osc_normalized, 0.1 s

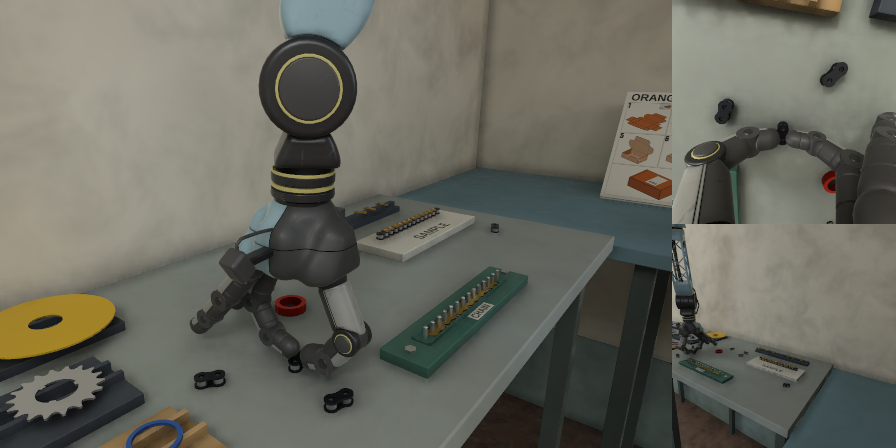R 556 218 871, 6 1 -100, 99 12 6, 7, tips 0 -18 158, 30 120 161, 0 12 160, -30 124 157. Camera 221 524 1159, 65 -70 -30, -74 -68 0

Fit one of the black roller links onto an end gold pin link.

[0.001, 0.001, 0.011, 0.000, 0.000, 0.000, 1.00, 0.000, 0.000, 0.000, 0.000, -0.026, 0.026, 0.000, -0.008, -0.003, 0.000, 0.000, 0.000]
